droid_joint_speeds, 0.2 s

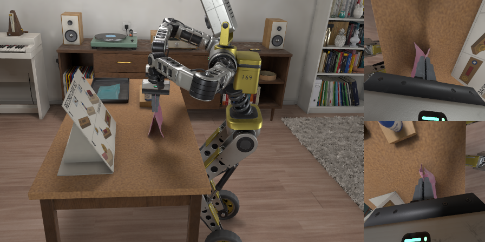R joints 110 1 -99 96 -72 80 -5, 346 80 133, 3 1 -100, -99 -13 -3, 2. L joints 119 79 -109 131 -81 93 -31, 318 299 133, 3 0 -100, 99 13 3, 2. Torso joints 334. Base. Camera 99 1614 691, 7 -91 -42, -99 -10 5

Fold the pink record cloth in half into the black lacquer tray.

[0.26, 0.32, 0.16, -0.01, 0.04, 0.23, -0.26, 0.97, 0.20, -0.51, 0.28, -0.26, 0.29, 0.10, 0.23, 0.98, 0.004, 0.000, 0.000, 0.00]
